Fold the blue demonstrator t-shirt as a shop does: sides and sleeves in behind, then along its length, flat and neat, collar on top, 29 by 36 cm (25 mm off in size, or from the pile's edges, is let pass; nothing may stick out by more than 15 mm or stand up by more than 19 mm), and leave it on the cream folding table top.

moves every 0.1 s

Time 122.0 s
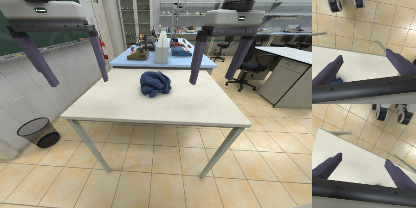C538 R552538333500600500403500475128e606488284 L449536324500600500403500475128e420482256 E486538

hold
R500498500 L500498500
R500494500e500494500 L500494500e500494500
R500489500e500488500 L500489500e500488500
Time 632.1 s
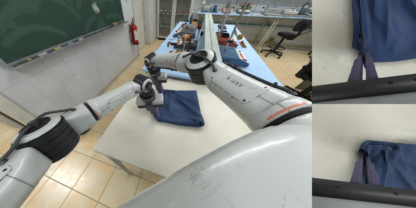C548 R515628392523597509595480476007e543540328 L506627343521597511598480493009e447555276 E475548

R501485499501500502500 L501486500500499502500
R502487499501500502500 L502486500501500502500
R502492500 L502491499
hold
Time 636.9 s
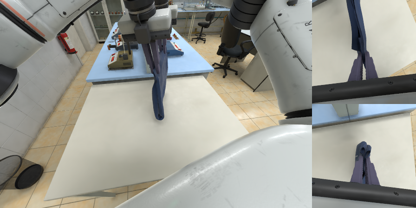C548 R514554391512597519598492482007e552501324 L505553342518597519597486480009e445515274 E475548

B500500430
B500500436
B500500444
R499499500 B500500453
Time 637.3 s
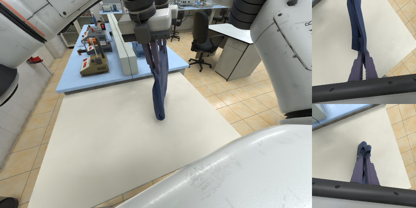C548 R514554391511598519598492482007e553501324 L505553342517597519597487480008e446515275 E475548

L499500500 B500500463
B500500474
R498500500500500499500 L498500500 B500500486
hold
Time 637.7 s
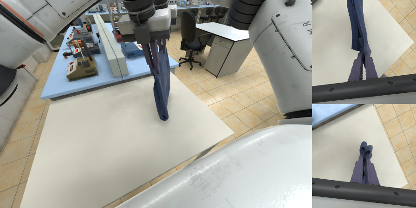C548 R513554392512597519598492482007e554502323 L505553342517597520597486480008e447515276 E475548

R498500499
hold
hold
hold
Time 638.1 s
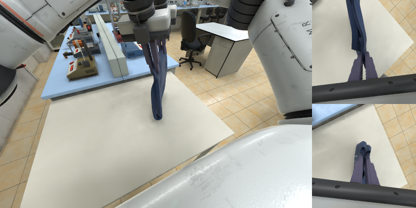C548 R513554391512597519598491482007e554502323 L505553342518596520597486480008e447515276 E475548

hold
hold
hold
hold
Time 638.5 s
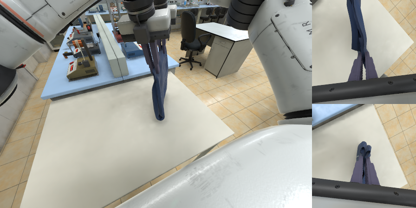C548 R513554391512597519598491482007e554502323 L505553342518596519597486480008e447515276 E475548

hold
hold
hold
hold
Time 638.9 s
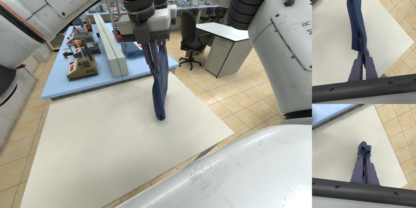C548 R513554391512597519598491482007e554502323 L505553342518596520597486480008e447515276 E475548

hold
hold
hold
hold
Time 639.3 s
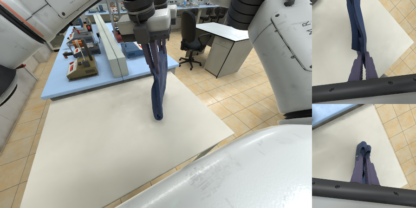C548 R513554391512597519598491482007e554502323 L505553342518596520597486480008e447515276 E475548

hold
hold
hold
hold
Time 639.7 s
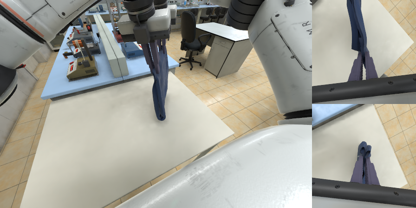C548 R513554391512597519598491482007e554502323 L505553342518596520597486480008e447515276 E475548

hold
hold
hold
hold
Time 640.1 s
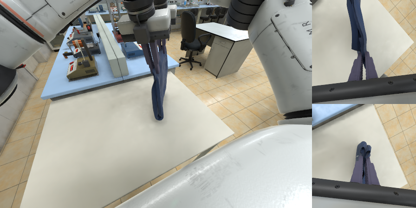C548 R513554391512597519598491482007e554502323 L505553342518596520597486480008e447515276 E475548

hold
R496500500500503501500 L492500501500503501500
R492500500501505502500 L483500502501505503500
R489500500501506503500 L478500503501506503500
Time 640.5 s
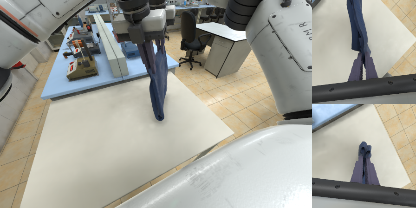C548 R511555391511598519597493478007e552502323 L501553342516597519596488476008e445515276 E475548

R490500500501506503500 L479500502500506503500
R490500500501506503500 L480500502500506504500
R490500500501506503500 L479500503501506504500
R490500500500506503500 L479500503501506503500
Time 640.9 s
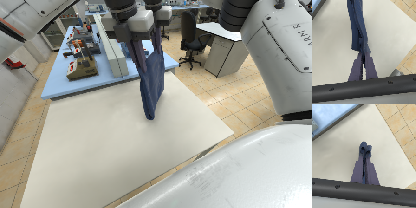C548 R506555391508598519595498468007e550502323 L491553343513597519594494466008e441515275 E475548

R489501500500506503500 L478501503501505503500
R489501500501506503500 L478501504501505504500
R489500500501506503500 L478500504500506504500
R489499499501507504500 L478499504500507504500
